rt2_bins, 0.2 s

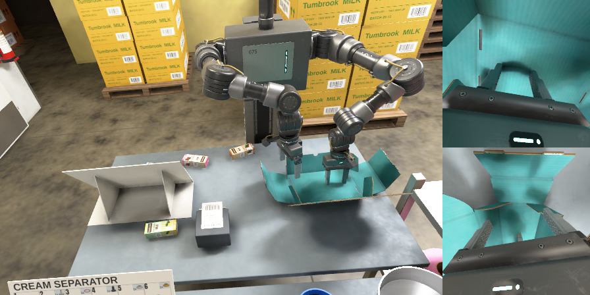R 504 41 921, 5 7 -100, -95 -31 -7, 108. L 481 243 796, 18 1 -98, 3 -100 0, 58. Base. Camera 1298 -145 1685, -77 -7 -63, -1 100 -9

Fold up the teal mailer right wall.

0 130 130 118 127 133 88 1 128 128 130 127 128 128 117 128 128 128
